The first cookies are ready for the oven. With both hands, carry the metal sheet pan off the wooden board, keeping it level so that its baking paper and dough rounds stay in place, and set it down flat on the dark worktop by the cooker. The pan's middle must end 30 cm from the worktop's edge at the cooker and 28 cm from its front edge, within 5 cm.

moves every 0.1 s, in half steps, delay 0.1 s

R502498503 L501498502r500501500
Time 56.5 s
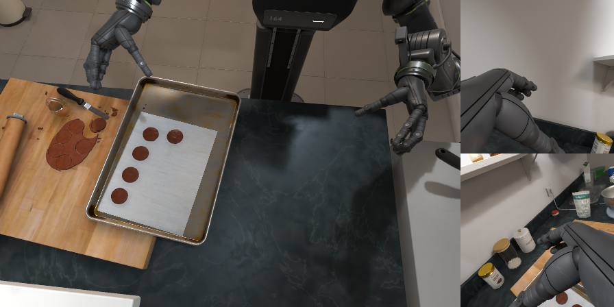C569 R449609327522548415403503477081t513490603i518589604m503590605r489590602l476588586e423600433 L565617305421535450466543584080t513510603i518411604m503411605r489410602l476412586e644665365

R498502504500498507500t500503501i500498501m500499500r500498500l500499501 L497502502498504497500t500496501i500502501m500501500r500502500l500501501
R493510504499494517500t500511503i500494502m500497501r500497500l500498501 L487506501495508491500t500488503i500506502m500503501r500503500l500502501
R484520505497488530500t500502500i500499500m500499500r500497500 L472514501489516486500t500497501i500503501m500503500
R480528505498482542500t500512502i500493501m500495500r500497500l500498501e487550520 L458520500485522479500i499500500m500500499l500499499
R473536505498476553500t500499500i500500499m500499500l500501500e499524540 L444526501481528474500t500503499i500500499m500499499r500502500l500502501
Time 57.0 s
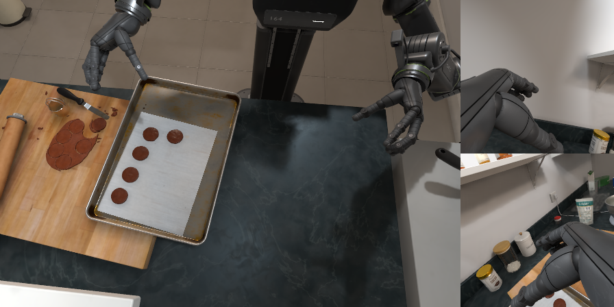C569 R447612328520550416405490472077t512496605i518583606m503587606r490586602l476586587e421606434 L562619305420538454475549584078t513505605i518415606m503413605r489413602l476414587e644665365

R469544507499472559500t500503501i500501500r500497500l500497501e512490558 L436532502479532470500t500492501i500503500m500501500r500504500l500503502
R466550509502470564500t500511501i500498500m500497500 L431534503477534470500t500498500i500501500m500504501r500503500l500500501
R465552512504468563500t500498499i500502499r500498500l500498501 L430538501477534470500t500495501i500503501m500503501r500504500l500502501
R464554510507466564500t500497499i500501499r500498500l499500500 L427538500476536468500t500487501i500508501m500505500l500503501
R464554510508464563500t500495499i500503499m500500499r500496500l500499500 L426540499477536467500t500500499i500503500
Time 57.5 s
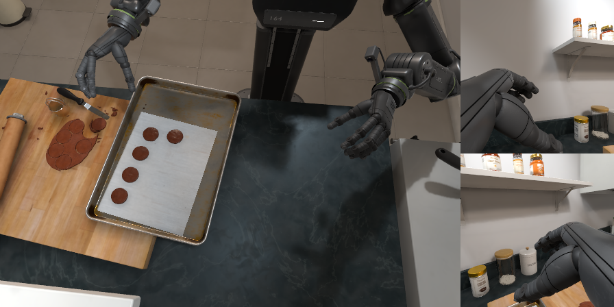C569 R440621329514558420425454453069t512500606i518581606m503583606r490583602l477581589e424603445 L548626305420549465505563577067t513498606i517420606m503416606r490418602l477419589e642663362

R466556509510462562500t500510501i500496501m500497500 L426540499477536467500t500502498i500501499m500504499r500502500l500501500
R466556509512460561500t500501499i500497499m500496500 L427540500477536467500t500502500i500499500m500501500r500504500l500501500
R468556508514458560500i500498499m500495500r500498500l499501500 L428540502477536467500t500486500i500508500m500505500r500503500
R468556508514458560500t500497499i500500499m500496500r500498500l499501500 L428540502474534466500t500497500i500501500m500502500r500504500l499500500
R468556508514456557500t500501500i500499500m500499500r500497500l499500500 L430542501474534466500t500490499i500504500m500504500r500502500l499499500
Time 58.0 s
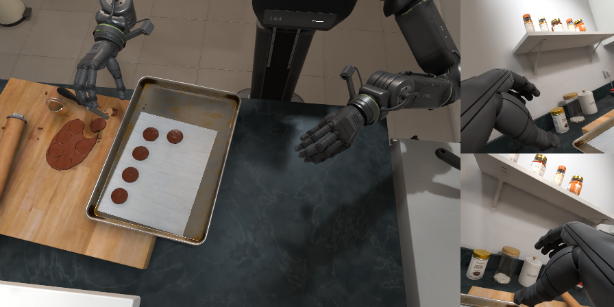C569 R433633330508569428465434433065t512501605i518579605m503578605r490579602l477578591e426604450 L533635305425562476537569562054t513490605i517426606m503422605r490422602l477424591e639655355

R469558507516454556500t501513500i500492501m500496500r500496500l500498501 L430542501476536468500t500506499i500499499r500502500
R469558507518452555500t500501500i500497500m500497500r500498500 L430544501477536467500t500500499i500501500r500502500l500499500
R472560508517452553500t500503500i500498500r500496500 L430546501477536467500t500504499i500498499r500501500e456426456
R472558508515450552500t500512499i500493500m500494500l500498500 L432546500476534465500t500501500i501500500r500503500l500502501
R474558507516448549500t500498500i500501500m500499500l500498500 L433548502476534465500t500494500i500504500m500502500r500504500l500503501
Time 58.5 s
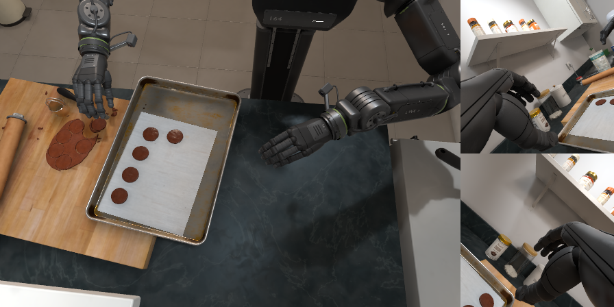C569 R427643331503577436509436423055t513507605i518574606m503574605r490574602l477576591e424609450 L520644305434573482563567541055t513492604i517425605m503424605r490425602l477424591e633646348

R475560506515446547500t500507499i500495500m500496500r500498500l500497500 L434550501476534465500t500499500i500503500m500503500r500503500
R478560506515446547500t500497499i500502499m500499500r500499500l500499500 L436552502477536467500i500504500m500505500r500503500l500503500
R480562505514444545500i500498499m500497500r500497500l500498500 L437552501476536468500t500501500i500504500m500505500r500503500l500503500
R480560505513442544500t500501500r500496500l500496500 L438556503476536468500t500495500i500502500m500501500r500504500l500504499
R482562504512440542500t500510499i500495500m500497499r500496500l500497500 L441558504476536468500t501484499i500507500m500503500
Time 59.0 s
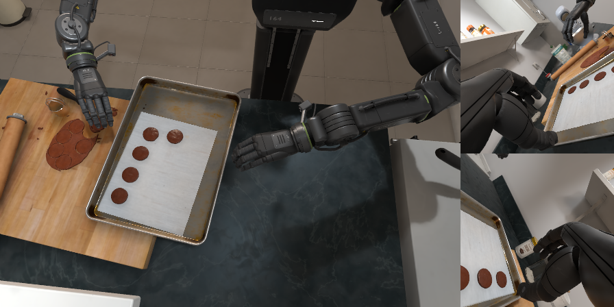C569 R421657332499584446559457432046t513511604i518570605m503570605r490570602l477571592e420618442 L506656305450585483585552510047t513490604i518430605m503429605r490431602l477430592e617638341

R483562506511440540500t500503500i500498500m500499500r500496500l500497500 L444560504476536468500t500498500i500503500m500503500r500502500l500501500
R484560505507438538500t501511499i500493500m500496500l500498500 L448560504476536468500t500501500i500503500m500505500r500502500l500502500
R487558506506438536500t500497500i500497500m500498500r500498500l500498500 L454560505474534466500t499504500m500501500r500501500l500501500
R491552505504440533500t500501500m500499500r500498500l500498500 L461556505477532467500i500502500m500504500r500503500l500503500
R493546504503444528500t499495501i500499500m500498500r500498500l500498500 L470550505479530470500t500492499i500504499m500502499
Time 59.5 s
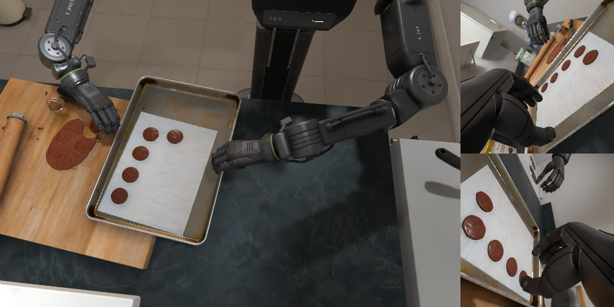C569 R418668333499586449588477459034t513519604i517564605m503566605r490566602l477567592e418623433 L496668305464591479593533484039t513486604i518434605m503433605r490433602l477432592e603640339

R495536503501454525500 L479540504484524477500t500499500i500502500m500502500
R498526504502466518500m500498500 L487532506487518482500t501492499i500505499m500502499
R501516502500478512500 L493520504491512489500t500503501i500499501m500501501
Li500499500
hold
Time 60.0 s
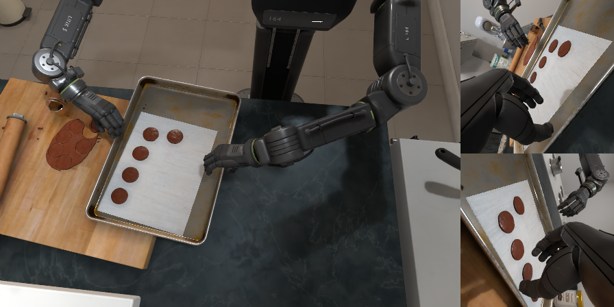C569 R416675333501587450598491485036t512515605i517564605m503564605r490564602l477566592e418629425 L493675305473593475593518468033t513483604i518437605m504436605r490435602l477434592e592640340

hold
Lt500501500
R502498503
hold
hold
hold
R505496504 L505498504
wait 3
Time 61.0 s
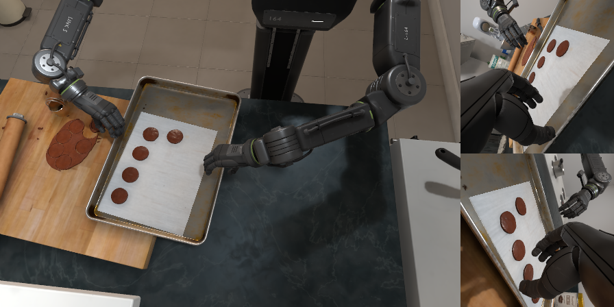C569 R417675333501587450599491485036t512515605i517564605m503564605r490564602l477566592e418628425 L493675305474593475593517467036t512485605i518437605m504436606r490435602l477434592e592640340

R502500503 L502500503
R499510503 L499510503
R497524502t500503500i500498500m500498500r500497500l500497500 L497524502t500498500i500502501m500503500r500503500l500503500
R498542501t501506499m500499500 L495542503t501493499i500503500m500503499e486518504
R500554500t501515497i500493499m500497499r500495500l500496500 L495552503t500497500i500502500r500502500l500502500
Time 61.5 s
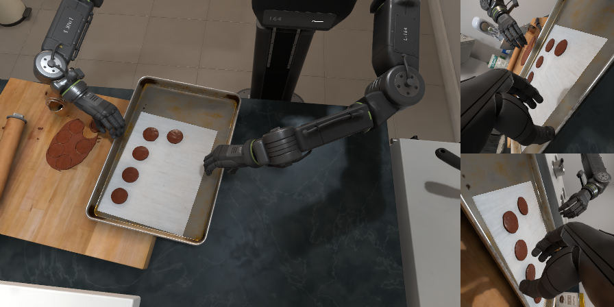C569 R416678333501587450599491486033t513517605i517562605m503563605r490562602l477564592e418629424 L492678306474593475593518467032t513483605i518438606m504438605r490438602l477436592e591641340

R503556501t500503500i500496500m500496500r500497500l500497500 L495554503t500496499i500503499m500502499r500503500l500503500
R506548501t500504499m500498500r500496500l500496500 L496548505t501487497i500508498m500504499r500505500l500505500
R507536503t501513497i500493499m500495500r500497500 L498538504t500497500i500504500m500504500
R507526503t500499501i500498501m500497501l500498500 L499526503i500502501
Rt500504499i500497499m500498500r500497500l500497500 L499516503t500498499i500499500m500499500r500503500l500503500
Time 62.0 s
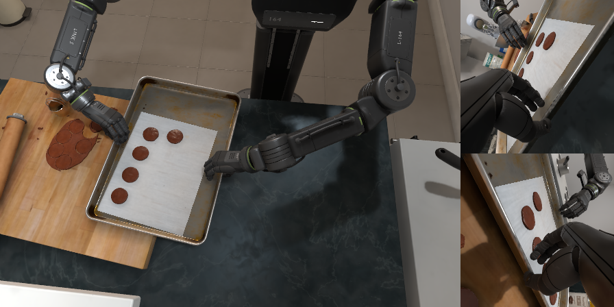C569 R416687333501587450599491485016t513528603i517555604m503558605r490557602l477559592e418632423 L491687306474593475593517467019t513475604i518444605m504442604r490443602l477441592e590645341

R506508501t502515494i500493497m500497498 Lt501492498i500503499m500501500r500501500l500501500
Rt500496501i500501500m500499500r500501500l501500500 Lt501491498i500504499m500502500
Ri500502502m500498501r500497500l500498500 Lt499502502i500502501m500503501r500502500l500502500
Ri500502502m500497501r500495500l500495500 Lt499507502i500501501m500504501r500505500l500505500
Ri500497501m500496500l500495500 Li500502501m500504500l500505500
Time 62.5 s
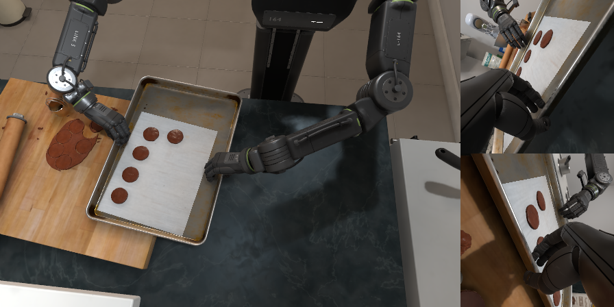C569 R417689333501587450599491486017t513525604i517555605m503555605r490554602l477556592e418632422 L491689306474593475593518467015t513473604i518447605m504445605r490445602l477443592e589647341

Ri500495500m500495500r500495500l500495500 L502498503i500504500m500505500r500505500l500505500
Ri500495500m500495500r500495500l500495500 Li500505500m500505500r500505500l500505500
Ri500494500m500495500r500495500l500495500 Li500505500m500505500r500505500l500505500
Ri500494500m500495500r500495500l500495500 Li500505500m500505500r500505500l500505500
Ri500494500m500495500r500495500l500495500 Li500505500m500505500r500505500l500505500
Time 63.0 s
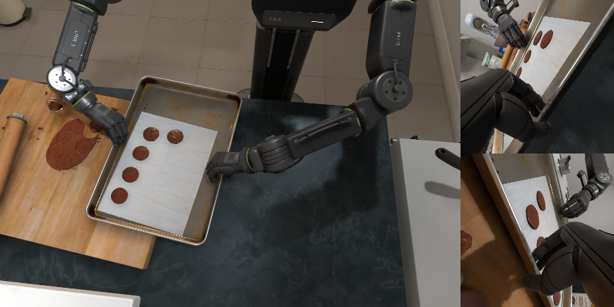C569 R417689333501587450599491486012t513523605i518547606m503547605r490546602l477547592e418632422 L491689306474593475593517467013t512479605i518453605m504453605r490454602l476452592e589647341

Ri500499499m500495500 Li500505500m500505500r500504500
Rt500506499i500495498m500500499r500496500l500496500 Lt501490498i500504499m500502499
Rt501517495i499489495m500498498 Lt502478494i499509496m500504498
Rt503528489i499484492m500495496 Lt500494500i500501500m500502500
Rt504531484i498481489m500493496 Lt500499500i500504499m500501500r500503500l500503500
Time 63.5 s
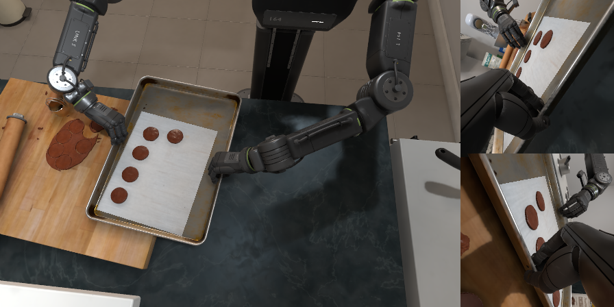C569 R417689333501587450599491485000t514531603i517543606m503542603r490540603l476542592e418632422 L491689306474593475593518467000t513470603i517456606m504458605r490458602l476456592e589647341

Rt503528485i499481489 Lt501487495i499513495m500504498r500504500l500504500
Rt503527485i499477488m501493497r500498500l501498500 Lt503472486i498519490m500507495
Rt502526486 Lt503469483i498520489m501507495
Rt501526486 Lt503470483i498520489m501508496
R502490503t501527485m501493497 L504490502i498521489r501505497
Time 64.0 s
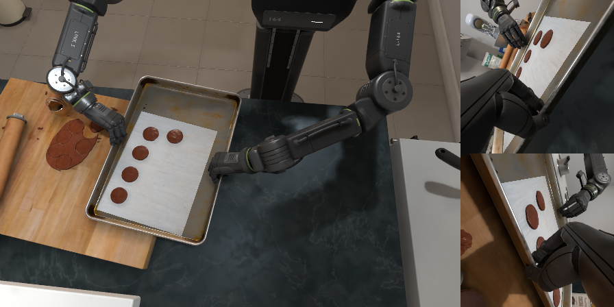C569 R417689333501587450598490486000t515532603i518544606m503541603r489539603l477540592e418632422 L491689306473593475593518467000t514468603i517458605m504459604r490461603l476460592e589647341

R502482503 L504484502t502471484i498522488r501506497
R502470503 L502472503
R502460503 L504462502
R503458505t499527485 L505458504
R503458505 L505458504
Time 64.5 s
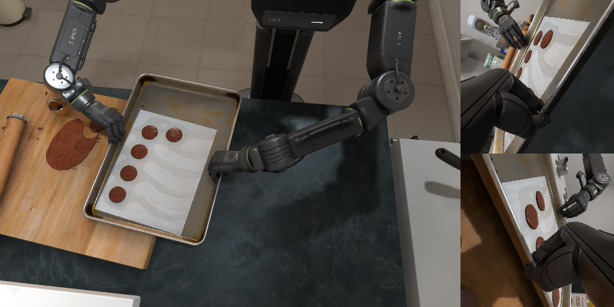C569 R417685333502587450599490486000t516532603i518544606m505542604r489539603l477540592e418631423 L490685306473593475593518467000t514469603i518458605m503460604r489462602l476460592e590646341

R502470503
hold
R502490503 L504490502
hold
hold
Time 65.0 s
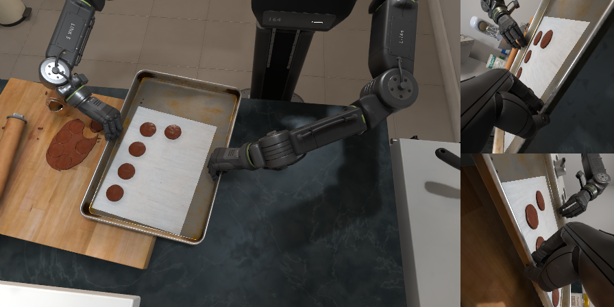C569 R417681333501586450598490486000t516532603i518544606m505542604r489539603l477540592e418630424 L491681306473593475593518467000t514469603i518458605m503460604r489462602l476460592e590643340

Rt498527485m499492495
R505494504 L507496503
R516496499 L520496502499498498500t501471484
R535496495499498503500t499527486r501495497 L537496498
R561494488499496503500 L564496493499496498500e553494495
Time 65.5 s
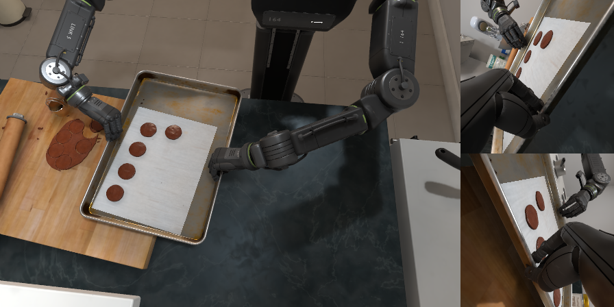C569 R418681332502586450599490486000t515532603i518544606m502541603r489538602l477540592e418630424 L492681305473593475593518467000t514469603i518458605m503460604r489462602l476460592e592643340

R584494481 L590496489499494498500e575494496
R608494473501494502500 L615496485e597496501
R628494468501494502500 L635496482501494497500e611500509
R638494464501494502500 L647496479502492499500t500471484e617498514
R644494463501494502500t498528485r501498499 L652496479501492497500
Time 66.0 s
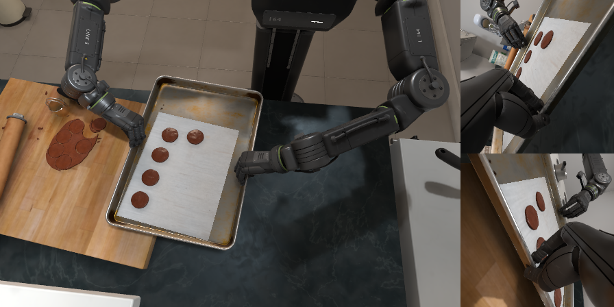C569 R438681327503587450599491490000t515532603i518543606m502540603r489537602l477540592e418632421 L513681302474593473594518471000t514469603i518458605m503460604r489462602l476460592e611643341

R644494463498494501500 L653496481501492497500
R647494463498494501500e510524437 L653496481501492497500
R647494463498494501500 L653498481501492497500
R647494463498492501500 L654498480501492497500
R647496463498492501500 L653500478501492497500e588498547
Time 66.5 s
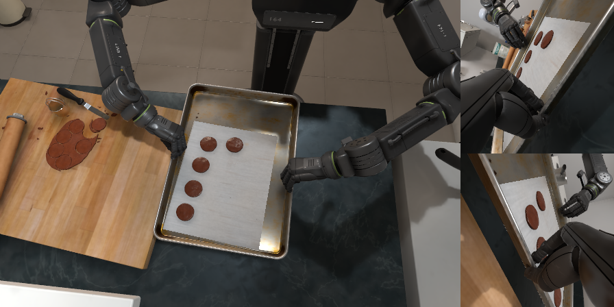C569 R467682318505587450599491494000t514532603i518543606m502540603r490537602l477540592e420637410 L543681297475593472595518476000t514469603i518458605m503460604r489462602l476460592e633644348

R646498462500492500500 L653502478e579498548
R646504462500494500500 L652506479501492497500e572496547
R642510464499494503500t497528485m502492496 L648514481e566498549
R623528471499494503500 L629532484501492497500t499471485r502506497
R598546477 L603550488
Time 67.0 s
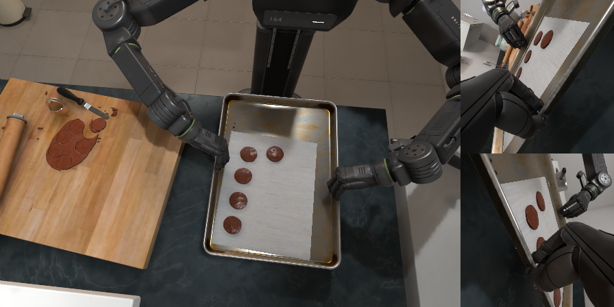C569 R494684310508587451600491499000t514531603i518543606m506542604r490537602l477540592e427643392 L571684293476593471596518480000t513469603i518458605m503460604r489462602l476460592e648644358

R563560487t497528485m498493496 L567562494
R535564495 L538564497
R514556500m499492495 L517554501499498498500
R504544502m501492495 L507542503
R500530504 L502528503
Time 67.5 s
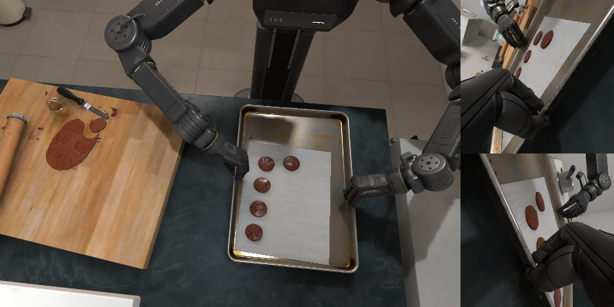C569 R503695308508587451600491500000t514532603i518543606m505541604r490537602l477540592e432648386 L580695292477593471596518481000t513469603i518458605m503460604r489462602l476460592e650649361

R498520504m498492496r500499500 L502518503
hold
hold
Rm500492495r501498499
hold
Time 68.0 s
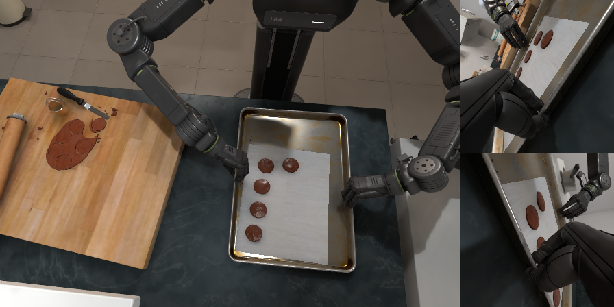C569 R503699308508587451600491500000t513532603i518543606m503541604r489537602l477540592e433650386 L580698292477593471597518481000t513469603i518458605m503460604r489462602l476460592e649651361

Rm502491494
hold
R499498503t498521490i498482492m502493496r500499499 L501502502t499477490i498517492m501506497r502504498
Rt499508497i499494498m501498499r500499500 Lt499492497i499506498m500502499r501501499
Rt500499500i500501500m500501500r500501500 Lt500501500i500499500m500499500r500499500l500499500
Rt500499500i500503501m500501500r500501500l500502500 Lt500501500i500497501m500499500r499499500l500498500
Rt500499500i501504501m499502500r500502500l500503500 Lt500502500i500498500m500498500r499498500l500497500
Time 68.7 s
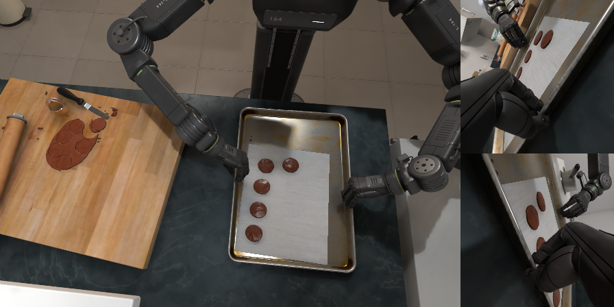C569 R503698308508587451600491500001t514530603i518545606m502542604r490538602l477540592e433650386 L580698292477593471597518481001t513471604i517457606m503458604r489461602l476460592e649651361

Rt500498500i500503500r500503500l500503500 Lt500502500i500495501m500498500r500498500l500497500
Rt499494500i500505499m499508500r500507500l500506500 L499500503t500505500i500493499m500492500r500495500l499494500
Rt499491501i500510500m500511501r500514501l499514500 Lt500507500i500490498m500489500r500484501l500486500
Rt499494501i500509499m500510501r500510500l500514500 Lt500505501i500491499m500488501r500487500l500488500
Rt500498501i500505499m501506501r500510500l500509500 Lt500501501i500495500m500493501
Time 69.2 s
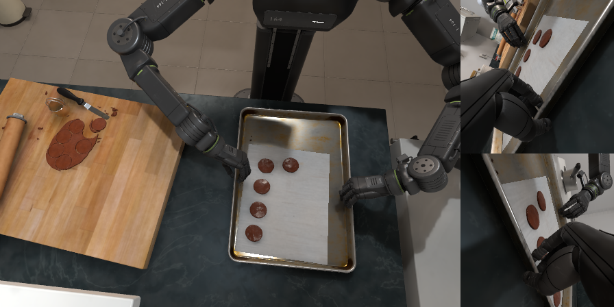C569 R502699308507587451600491500017t513523604i518553607m501551604r490549602l477551592e433650386 L580699292478593471597517482016t513477604i517448605m503449604r489450603l476449592e649651361

Rt500501501m502503501l500504500 Lr501497499l501496500
Rt500502500r500504500 Lt500499500
R499496503t500499500i500502500m501502501r500504500l500503500 L501496502t500502500i500498500m500498500r500497500l500496500
R497484502m501503500l500503500 L503482501r500497500l500497500
R493466504m500502500l500502500 L506464501i500498500
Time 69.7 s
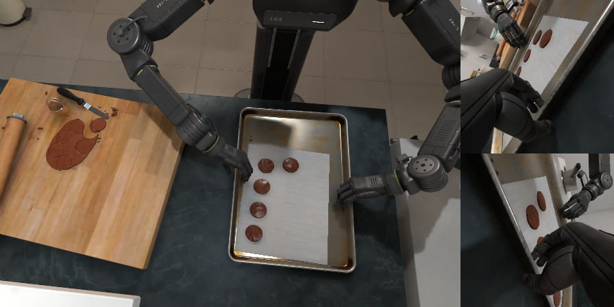C569 R502698308507587451600492500022t513522605i518557606m503556606r490557602l477559592e433650386 L580699292478593471597517482021t513478605i517444605m503443605r489443602l477441592e649650361

R491438508500496500500t500496500i500503500m500504500r500504500l500504500 L509436506500498500500t500504500i500496500m500497500r500496500l500497500e515468502
R490412514500492500500t500498500i500501500m500501500r500502500l500502500 L513412513500492500500t500502500i500498500m500498500r500498500l500498500e526456508
R489390528500484500500t500495500i500505500m500505500r500505500l500505500 L515392528500484500500t500505500i500495500m500495500r500495500l500495500e540448522
R489382547500476500500t500499500i500501500m500501500r500501500l500501500 L517382546500476500500t500502500i500498500m500498500r500498500l500498500e553442540
R489388570500468500500t500494500i500506500m500506500r500505500l500505500 L522386569500470500500t500506500i500495500m500495500r500495500l500495500
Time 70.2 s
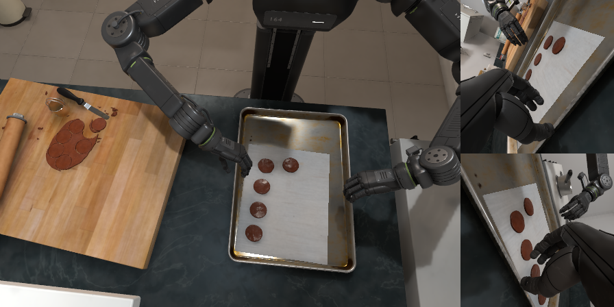C569 R501684310510587451600492505031t513518605i518561606m503561606r489562602l477564592e429643389 L582684294480593470598517487031t513482605i518439605m503439605r489438602l477436592e655642364

R489400585500466500500t500498500i500501500m500501500r500501500l500501500 L524398584501468502500t500502500i500499500m500498500r500498500l500499500
R491422583500468500500t500494500i500506500m500505500r500505500l500506500 L521422583501472502500t500506500i500495500m501495500r500495500l500495500
R491444574500474500500r500504500l500504500 L516446572501476502500t500504500
R495468548 L511470548m500497500
R497484525
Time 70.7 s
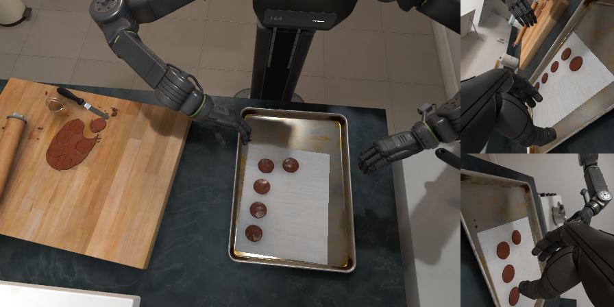C569 R499667325519586453597492525042t513512605i518567606m503567606r489567602l477569592e424637396 L586667308486593466598517506042t513488605i518433605m504433605r489433602l477431592e666634377

R499494510502496499500
L500498504
hold
hold
hold
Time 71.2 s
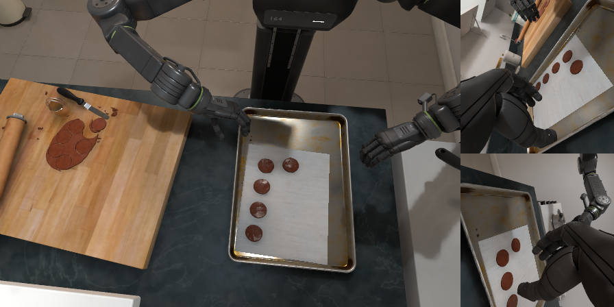C569 R499666327521587454596491527044t513511605i518568606m503567606r489568602l477570592e424637397 L587666310486593466598518508043t513489605i518433605m503432605r489432602l477431592e667633378

hold
R499500503
R498500501 L498498501
hold
hold
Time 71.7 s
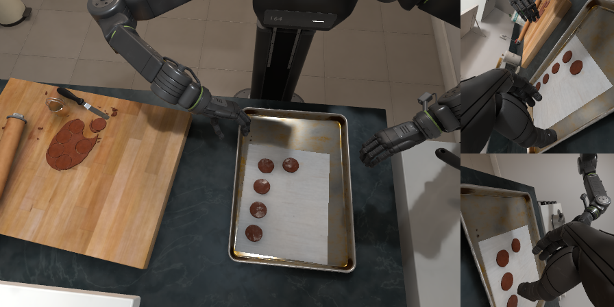C569 R499666327521587455596491527044t513511605i518568606m503567606r489568602l477570592e424637397 L587666310486593466598518508043t513489605i518433605m503432605r489432602l477431592e667633378

hold
hold
hold
hold
hold
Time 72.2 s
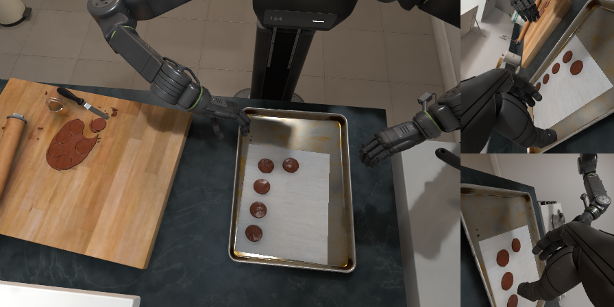C569 R499666327521587455596491527044t513511605i518568606m503567606r489568602l477570592e424637397 L587666310486593466598518508043t513489605i518433605m503432605r489432602l477431592e667633378

done
